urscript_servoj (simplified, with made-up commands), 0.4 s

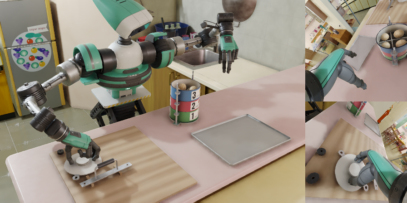R joints 66 70 -46 76 112 -92 -73, 493 -408 35, -1 0 -100, 20 98 0, 63, tips 15 8 124, 24 86 126, 6 86 125, -10 40 66, -21 39 59. L joints 143 85 -101 114 106 -82 3, 427 313 228, 0 1 -100, -87 50 1, 96, tips 15 12 123, 23 -102 125, 6 -106 125, -10 -40 66, -21 -39 59. Torso joints 227. Base. Camera 1362 -645 701, -76 47 -45, 53 85 -1
right: servoj([1.1563, 1.2175, -0.7960, 1.3221, 1.9608, -1.6025, -1.2816])
right: rq_move(87)
right: set_thumb([0.015, 0.008, 0.124])
right: set_index([0.024, 0.086, 0.126])
right: set_middle([0.006, 0.086, 0.125])
right: set_ring([-0.010, 0.040, 0.066])
right: set_little([-0.021, 0.039, 0.059])
left: servoj([2.5029, 1.4866, -1.7655, 1.9917, 1.8587, -1.4362, 0.0520])
left: rq_move(0)
left: set_thumb([0.015, 0.012, 0.123])
left: set_index([0.023, -0.102, 0.125])
left: set_middle([0.006, -0.106, 0.125])
left: set_ring([-0.010, -0.040, 0.066])
left: set_little([-0.021, -0.039, 0.059])
set_torso([0.227])
set_base([0.000, 0.000, 0.0000])

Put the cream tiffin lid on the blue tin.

right: servoj([1.1536, 1.2171, -0.7963, 1.3219, 1.9597, -1.5995, -1.2843])
right: rq_move(115)
right: set_thumb([0.015, 0.014, 0.124])
right: set_index([0.023, 0.082, 0.126])
right: set_middle([0.006, 0.080, 0.125])
right: set_little([-0.021, 0.039, 0.060])
left: servoj([2.5027, 1.4857, -1.7656, 1.9914, 1.8586, -1.4359, 0.0523])
left: set_index([0.024, -0.105, 0.124])
